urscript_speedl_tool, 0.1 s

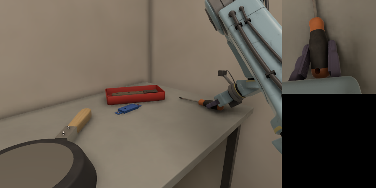R 295 277 721, -52 64 56, 74 0 68, 32. Camera 293, 0 31 95, 100 1 0

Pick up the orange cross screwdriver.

speedl(in_tool([0.117, -0.001, -0.110, 0.00, 0.00, 0.00]), a=5)
rq_move(255)
